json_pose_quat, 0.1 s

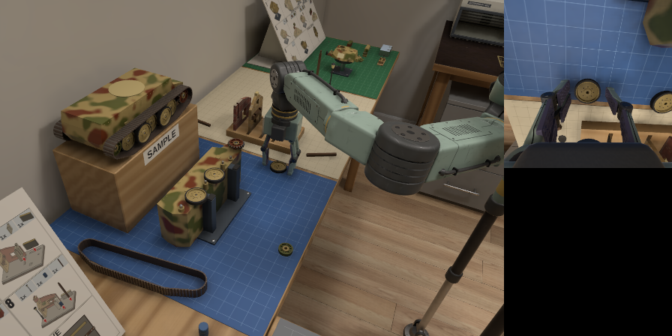R 705 -20 19, 0 0 -100, 99 -10 1, 60. Base. Camera 589 814 667, 17 -76 -63, -97 -25 4
{"arm": {"position": [0.705, -0.020, 0.019], "rotation": [0.003, 0.742, 0.670, 0.001], "gripper": 0.060}, "base": [0.000, 0.000, 0.000]}

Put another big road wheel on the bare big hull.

{"arm": {"position": [0.704, -0.019, 0.019], "rotation": [0.002, 0.741, 0.671, 0.000], "gripper": 0.020}}
